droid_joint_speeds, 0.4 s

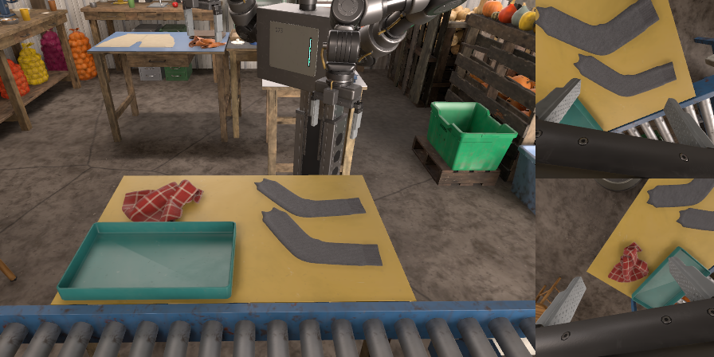R joints 146 -4 -125 73 -76 64 157, 506 -55 1332, 0 0 -100, 0 100 0, 110. L joints -37 135 43 114 -71 29 149, 460 379 1150, 0 0 -100, 0 100 0, 110. Torso joints 783. Base. Camera 1269 811 1572, -65 -53 -55, -63 77 1

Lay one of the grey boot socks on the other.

[0.00, 0.00, 0.00, 0.00, 0.00, 0.00, 0.00, 0.00, 0.00, 0.00, 0.00, 0.00, 0.00, 0.00, 0.00, 0.00, 0.000, 0.029, 0.004, 0.621]
